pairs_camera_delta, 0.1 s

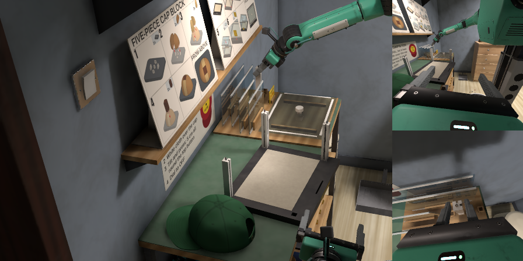R 247 -238 2010, -55 54 64, 38 -52 77, 34. L 310 211 1138, 33 -47 82, 94 23 -24, 110. Base. Camera 1810, -9 -85 -52

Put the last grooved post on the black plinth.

R: position x=+0 y=+0 z=+1 grip=-34 | L: position x=+0 y=+0 z=+0 | base forward=+0 left=+0 turn_left=+0.0
